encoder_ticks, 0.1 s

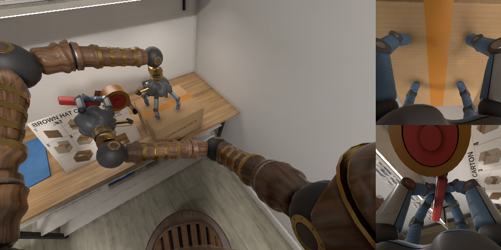R joints 0 44 -76 119 -33 -79 -48, 606 295 384, 90 43 1, -41 86 -31, 17, tips 0 -17 174, 24 8 176, 9 19 175, -14 -6 174. L joints 19 101 -109 85 103 -72 -47, 739 20 192, 0 0 -100, 33 94 0, 156, tips 0 88 179, 89 0 179, 0 -88 179, -87 0 179. Torso joints 321. Base. Camera 111 -13 779, 61 -11 -78, -18 -98 0
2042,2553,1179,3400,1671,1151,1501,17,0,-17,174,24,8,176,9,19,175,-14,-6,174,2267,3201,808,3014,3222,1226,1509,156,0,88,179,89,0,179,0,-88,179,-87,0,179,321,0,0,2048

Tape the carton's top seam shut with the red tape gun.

2044,2554,1177,3400,1671,1152,1497,2,-1,0,164,-6,-17,157,-3,-13,151,8,17,158,2242,3188,810,2983,3219,1218,1501,156,0,88,179,87,2,179,0,-88,179,-86,1,179,321,0,0,2048
